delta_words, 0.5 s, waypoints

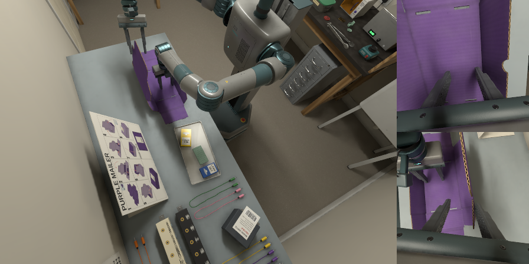R -237 792 780, 8 90 -43, -99 2 -15, 60. L -89 946 685, 0 100 0, 90 0 44, 59. Base. Camera 960, 10 92 38, 99 -11 0

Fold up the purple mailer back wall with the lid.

R down 28 away 7 tipnear 12 ccw 20 tipleft 4 close 1 L down 14 tipaway 1 open 1 B500500500
